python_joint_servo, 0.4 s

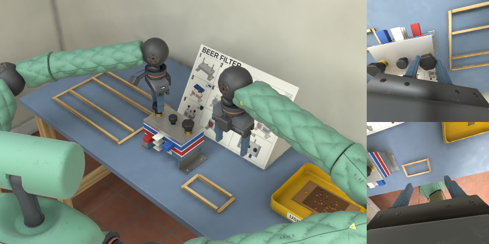R joints 147 66 -121 129 -61 94 83, 526 -326 253, 0 0 -100, -43 -90 0, 80. L joints 98 26 -81 100 99 -101 -153, 732 -22 175, 0 0 -100, 75 66 0, 40. Torso joints 464. Camera -460 -528 1145, 73 26 -63, 32 -95 -1
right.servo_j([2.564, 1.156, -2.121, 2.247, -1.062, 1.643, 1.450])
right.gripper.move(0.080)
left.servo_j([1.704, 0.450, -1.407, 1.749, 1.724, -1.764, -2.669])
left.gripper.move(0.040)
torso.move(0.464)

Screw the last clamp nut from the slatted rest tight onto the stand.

left.servo_j([1.704, 0.449, -1.407, 1.749, 1.724, -1.765, -2.674])
left.gripper.move(0.055)
